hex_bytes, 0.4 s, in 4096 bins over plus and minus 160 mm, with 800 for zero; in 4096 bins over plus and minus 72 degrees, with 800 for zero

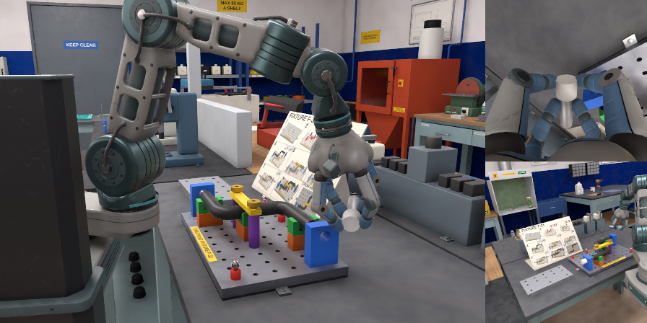R 193 250 680, 26 96 12, -44 1 90, 36, tips 0 -30 157, 31 0 158, 0 25 155, -24 0 155. Base. Camera 401, 0 22 98, 100 1 0

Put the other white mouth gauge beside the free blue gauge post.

9807389A08117BC4FADDE8008008007F380080080080D80D80080080D800800800
